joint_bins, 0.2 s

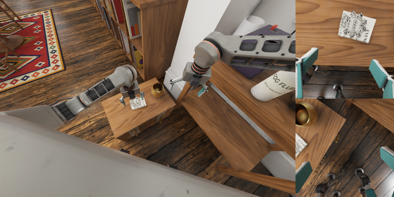R joints 129 24 -107 100 -115 88 -130, 622 -105 647, 0 0 -100, 0 -100 0, 144. L joints 59 26 -43 112 93 -142 141, 547 191 517, 0 0 -100, 57 -82 0, 115. Torso joints 81. Camera 286 17 1121, 45 12 -89, 27 -96 0

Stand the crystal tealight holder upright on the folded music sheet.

done
